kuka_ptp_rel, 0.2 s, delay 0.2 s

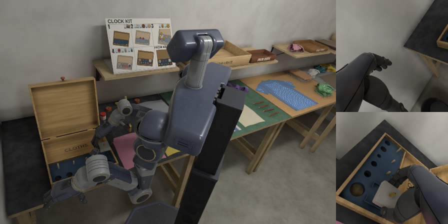R joints 31 19 -64 106 26 -77 -11, 410 4 94, -1 0 -100, 63 78 -1, 48, tips 15 14 124, 24 78 125, 7 78 125, -10 43 56, -22 42 51. L joints 2 9 50 136 11 -108 -22, 309 382 194, 0 0 -100, -91 -42 0, 96, tips 15 12 123, 21 -106 124, 4 -106 125, -13 -107 122, -28 -104 102. Torso joints 614. Base. Camera -90 742 996, 21 -78 -59, -92 -36 15

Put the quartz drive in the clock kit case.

R: PTP_REL {A1 0.54, A2 -1.19, A3 -0.28, A4 -1.18, A5 -0.58, A6 1.47, A7 -1.19}
R: GRIP(33.7)
L: PTP_REL {A1 -0.01, A2 0.04, A3 -0.02, A4 -0.08, A5 -0.05, A6 0.03, A7 -0.01}
